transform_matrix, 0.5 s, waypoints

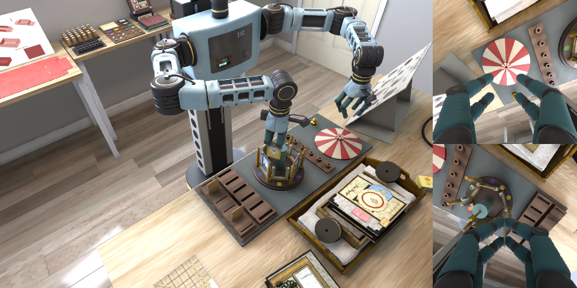R 478 -87 219, -1 -1 -100, 56 -83 0, 0, tips 19 -6 130, 19 6 130, -19 5 131, -19 -7 130. L 496 270 188, 0 0 -100, -40 -92 0, 36, tips 19 26 131, 19 -26 131, -19 -26 131, -19 26 131. Base. Camera 932 -556 870, -62 34 -71, 54 84 -7
right matrix: 0.830 0.558 -0.010 0.478 0.558 -0.830 -0.006 -0.087 -0.011 -0.001 -1.000 0.219; gripper: 0.000; thumb: 0.019 -0.006 0.130; index: 0.019 0.006 0.130; middle: -0.019 0.005 0.131; ring: -0.019 -0.007 0.130
left matrix: 0.918 -0.396 0.002 0.496 -0.396 -0.918 0.001 0.270 0.001 -0.001 -1.000 0.188; gripper: 0.036; thumb: 0.019 0.026 0.131; index: 0.019 -0.026 0.131; middle: -0.019 -0.026 0.131; ring: -0.019 0.026 0.131
base: 0.000 0.000 0.000

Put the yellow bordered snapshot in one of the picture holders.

right matrix: 0.646 0.763 -0.002 0.501 0.763 -0.646 -0.002 -0.066 -0.003 -0.001 -1.000 0.182; thumb: 0.019 0.005 0.125; index: 0.019 -0.011 0.121; middle: -0.019 -0.013 0.121; ring: -0.019 0.009 0.121
left matrix: 0.918 -0.396 0.001 0.496 -0.396 -0.918 0.000 0.270 0.002 0.000 -1.000 0.187; middle: -0.019 -0.027 0.131
